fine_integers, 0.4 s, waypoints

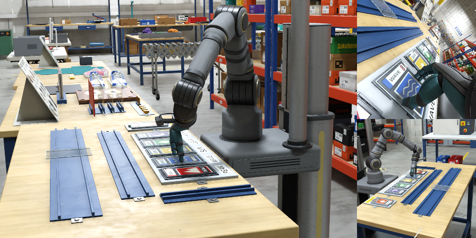R 320 204 20, -5 0 -100, -1 -100 0, 56, tips 13 5 104, 17 73 105, 3 73 105. Base. Camera 648 1628 423, -22 -95 -20, -97 23 -2
32005,20403,2001,31406,-231,-730,5561,1257,481,10439,1740,7270,10479,347,7335,10495,0,0,0

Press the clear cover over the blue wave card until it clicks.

31953,20365,686,31416,-218,-796,5538,1286,530,10449,1760,7242,10550,362,7429,10525,-6,-12,-1
